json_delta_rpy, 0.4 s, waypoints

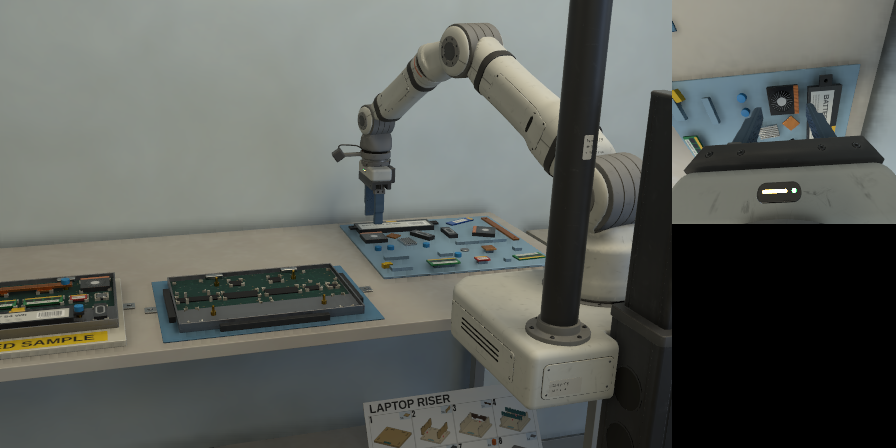R 726 146 888, 0 0 -100, 100 -4 0, 62. Base. Camera -994 756 1430, 91 -28 -30, -28 -96 1

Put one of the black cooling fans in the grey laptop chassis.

{"arm": {"position": {"x": -0.4, "y": -0.7, "z": -51.4}, "rotation": {"roll": 0.0, "pitch": -0.1, "yaw": 0.0}}, "base": {"forward": 0.1, "left": 0.0, "turn_left": 0.0}}
